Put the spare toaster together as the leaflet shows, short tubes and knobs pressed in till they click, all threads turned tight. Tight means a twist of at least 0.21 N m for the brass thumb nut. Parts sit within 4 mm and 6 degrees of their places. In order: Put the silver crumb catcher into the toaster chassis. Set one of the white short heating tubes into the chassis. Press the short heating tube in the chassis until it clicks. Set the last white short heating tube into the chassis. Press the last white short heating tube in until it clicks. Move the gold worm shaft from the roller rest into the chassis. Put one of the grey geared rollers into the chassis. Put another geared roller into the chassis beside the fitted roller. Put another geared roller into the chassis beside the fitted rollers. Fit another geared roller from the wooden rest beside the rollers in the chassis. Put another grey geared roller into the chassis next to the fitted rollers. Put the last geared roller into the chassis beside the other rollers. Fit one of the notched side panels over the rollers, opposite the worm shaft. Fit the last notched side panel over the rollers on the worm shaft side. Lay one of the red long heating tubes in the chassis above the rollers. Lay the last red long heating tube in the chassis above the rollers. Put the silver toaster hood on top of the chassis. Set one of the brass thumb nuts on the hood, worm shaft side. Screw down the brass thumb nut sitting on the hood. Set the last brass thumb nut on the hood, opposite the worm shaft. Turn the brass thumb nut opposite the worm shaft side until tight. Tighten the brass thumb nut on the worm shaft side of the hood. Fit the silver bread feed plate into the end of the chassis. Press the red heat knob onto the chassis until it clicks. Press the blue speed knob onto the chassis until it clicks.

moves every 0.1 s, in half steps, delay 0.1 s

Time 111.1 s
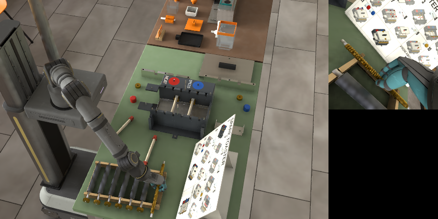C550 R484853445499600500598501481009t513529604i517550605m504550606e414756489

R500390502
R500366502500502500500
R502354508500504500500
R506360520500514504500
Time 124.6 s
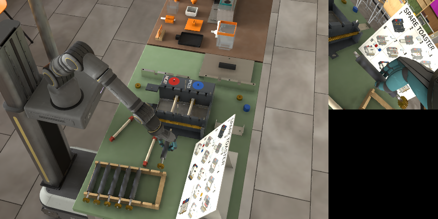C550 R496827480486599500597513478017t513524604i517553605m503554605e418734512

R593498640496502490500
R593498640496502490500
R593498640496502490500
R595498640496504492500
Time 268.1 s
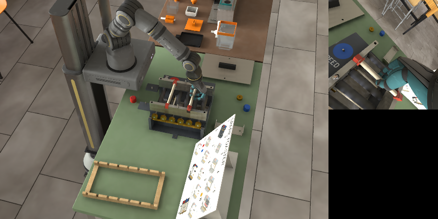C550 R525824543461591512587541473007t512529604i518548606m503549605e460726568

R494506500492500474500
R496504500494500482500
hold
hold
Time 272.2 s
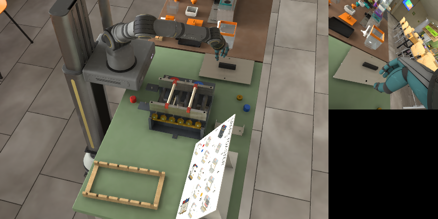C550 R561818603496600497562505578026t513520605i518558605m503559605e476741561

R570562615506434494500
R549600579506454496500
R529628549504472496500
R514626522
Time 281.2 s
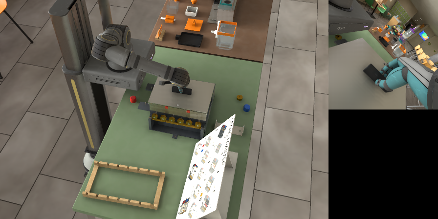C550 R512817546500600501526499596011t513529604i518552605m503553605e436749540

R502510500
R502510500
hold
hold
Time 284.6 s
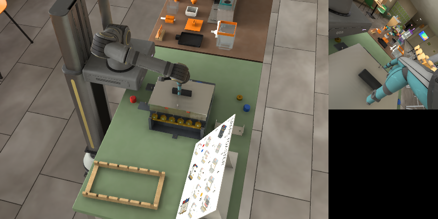C550 R512811546500600501526499596059t513491604i513588604m505536566e435747542

hold
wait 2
R520500506500506500500t500507501i500492502
R542500515500516500500t500512501i500486502
R574500525500530500500t500515501i500484501
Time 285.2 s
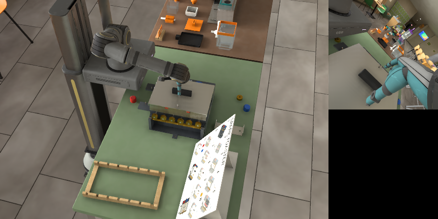C550 R512811547500600501527499596058t513491604i513587604m505537563e435747542

R601498536500542500500t500512500i500488500
R629498546500552500500t500511500i500491500
R647498553500560498500t500506500m500500499
R657500555500564498500t500502500i500498500m500500499
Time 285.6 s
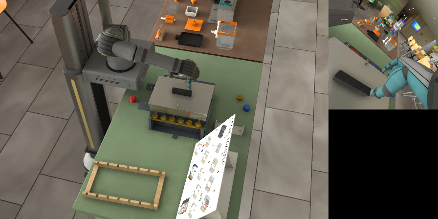C550 R527811552499600501546500589034t513507605i513570605m505537563e444746542

R659498557500566498500t500502500i500497500
R659498557498568498500t501508499i501491499m500500499
R659500557498568498500t501500500i500498500m500500501
R657508555498566498500t500499500i500502500m500500501
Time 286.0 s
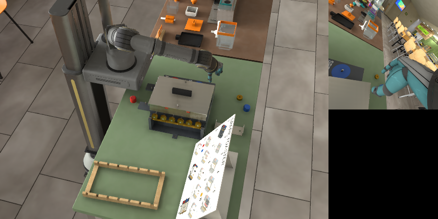C550 R552811560499600501574500567026t513512604i513565605m505537562e460744548

R649520553498562498500
R625548544498552496500i500503500
R597578536498540496500
R562614523498526498500
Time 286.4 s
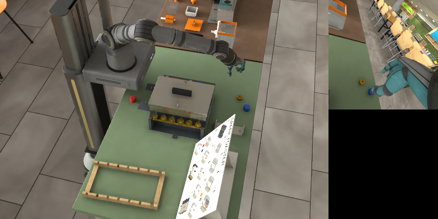C550 R578816570499600501594501534028t513511604i513567605m505537563e482747561

R534640511498514498500
R514652504
R504648500
R500620500
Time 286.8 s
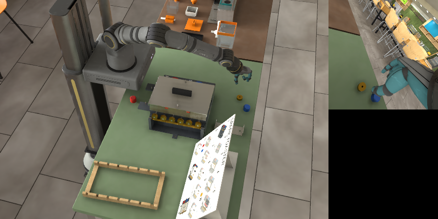C550 R584838572500600500596500526028t513511604i513567605m505537563e490758563

R498588500
R498552500
hold
hold
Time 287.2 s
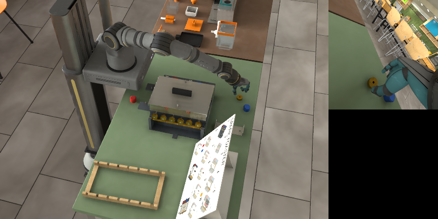C550 R584852572500600500596500526028t513511604i513567605m505537563e493765562

hold
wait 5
R498498498
hold
hold
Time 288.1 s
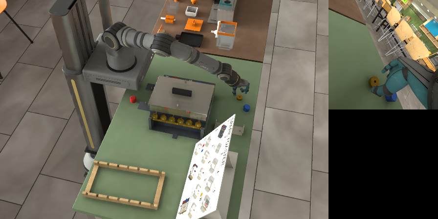C550 R584853572500600500597500526028t513511604i513567605m505537563e493765562

hold
R500514498
R498528496
R498540496
R498538496
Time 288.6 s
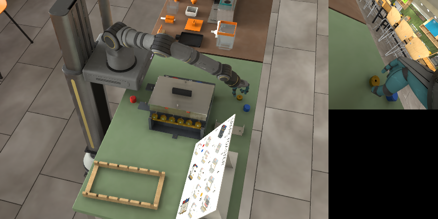C550 R584855571500600500597500526028t513511604i513567605m505537563e493766562

R498528498
R500514498500502500500
hold
Rt500503500i500497500
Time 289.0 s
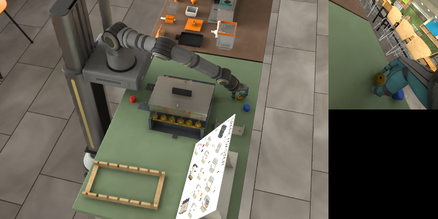C550 R584860571500600500597500526028t513511604i513567605m505537563e494770562

Rt500505500i500495500
Rt500505500i500495500
Rt500505500i500495500
Rt500504500i500495500
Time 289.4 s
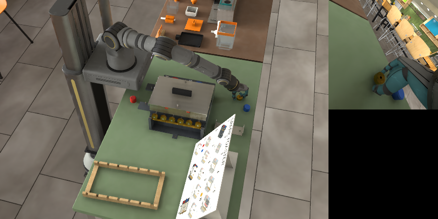C550 R584860571500600500597500525022t513515605i513563605m505537563e494770562

Rt500504500i500495500
Rt500504500i500495500
Rt500504500i500499500
Rt500502499i500497499
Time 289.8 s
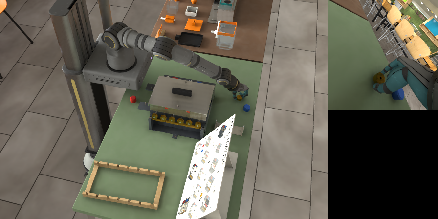C550 R584860571500600500597500525016t513519605i513559606m505537563e494770562

Rt500506498i501493498m500500498
Rt500509498i501489497m500500497
hold
Rt501509498m500500497
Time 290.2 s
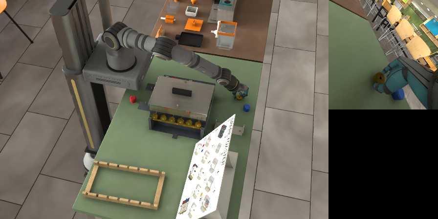C550 R584860571500600500597500525015t513520604i513557605m505537561e494770562

Rt501510498m500500497
Rt501506499i501494499
Rt500504500i500496500m500500497
hold
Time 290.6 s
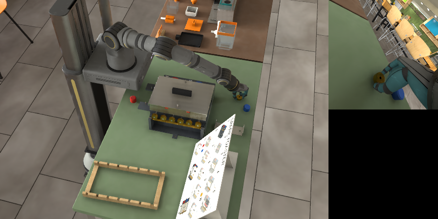C550 R584860571500600500597500525014t513520604i513557605m505537557e494770562

R500488500t500504499
R500470500
R500440500
R498406500e478444494
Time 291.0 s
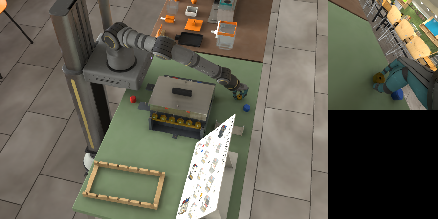C550 R584858571500600500597500525015t513519604i512557606m505537555e494769562

R498380498e474432496
R498368498t500506499i501494498e470428499
R500378500t500508499i502493498e474436506
R500404502t500509499i502492498m500501499e480452506
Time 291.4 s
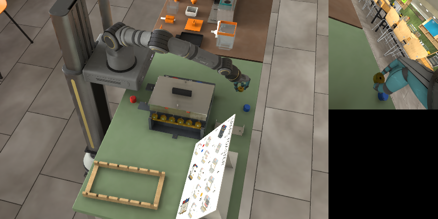C550 R584841571500600500597500525015t513519604i512557605m505537555e490758562

R500436500t500510498i501491498m500501498e486470506
R498466498t501511498i501490498e492484502
Ri501490497e496494500
Rt501511497i501488497m500500499
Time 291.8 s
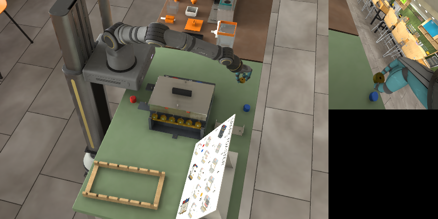C550 R584829571500600500597500525014t512520604i513557605m505538554e487752562

R500498500
hold
hold
hold
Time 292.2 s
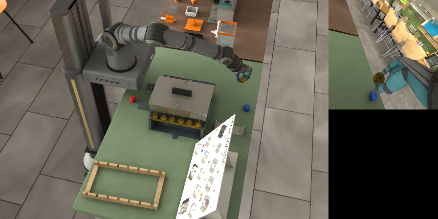C550 R584828571500600500597500525014t513520604i512556605m505538553e487752562

B499497500
B497488500
B494476500
B491464500
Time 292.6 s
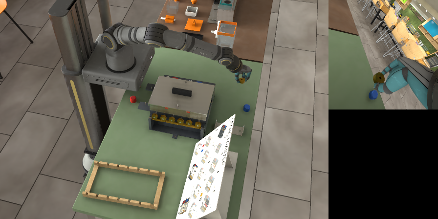C550 R582828567500600500597500525014t513520604i512556605m505538553e484752558

B488454500
B486446500
Rt501508499i502492498 B485441500
Rt500505499i501495499m500500501 B484439500
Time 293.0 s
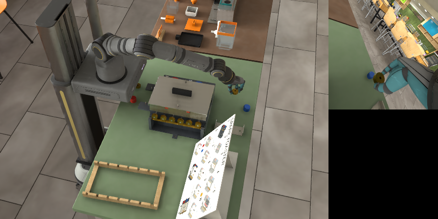C550 R572828549500600500597500525014t513520604i512556605m505538553e476752544

Rm500500502 B485440500
Rt501506499 B486444500
Rt501508499i501493499 B487451500
Rt501509498i501492498 B489460500
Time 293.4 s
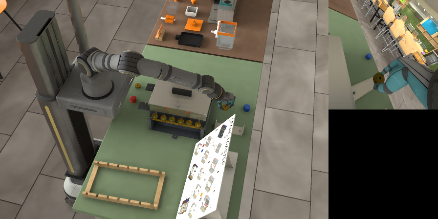C550 R559828526500600500597500525015t513519604i513557605m505538554e463752520

Rt500510498i501490498m500500499 B493471500
Rt501510498 B496483500
Rt501511498i502488497
Rm500500499
